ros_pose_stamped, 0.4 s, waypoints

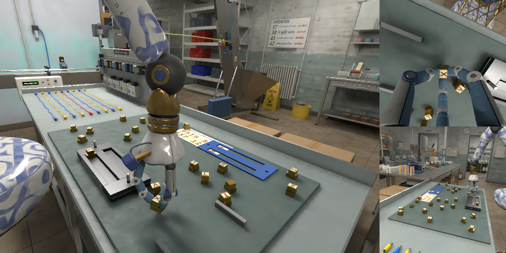R 390 -170 51, -10 -5 -99, 11 99 -6, 15, tips 0 -16 146, 14 10 146, -11 7 145. Base. Camera 207 -472 346, 61 71 -35, 77 -64 4
pose: {position: {x: 0.3898, y: -0.1695, z: 0.0515}, orientation: {x: -0.057, y: -0.997, z: 0.026, w: 0.047}}
gripper: {position: 0.0151}
thumb: {thumb_x: 0.0000, thumb_y: -0.0163, thumb_z: 0.1461}
index: {index_x: 0.0142, index_y: 0.0097, index_z: 0.1463}
middle: {middle_x: -0.0113, middle_y: 0.0066, middle_z: 0.1446}
base: {forward: 0.0000, left: 0.0000, turn_left: 0.000}

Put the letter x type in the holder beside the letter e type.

pose: {position: {x: 0.3798, y: -0.1147, z: 0.0936}, orientation: {x: -0.237, y: -0.971, z: 0.021, w: 0.037}}
gripper: {position: 0.0000}
thumb: {thumb_x: 0.0000, thumb_y: -0.0099, thumb_z: 0.1437}
index: {index_x: 0.0069, index_y: 0.0020, index_z: 0.1418}
middle: {middle_x: -0.0077, middle_y: 0.0045, middle_z: 0.1421}
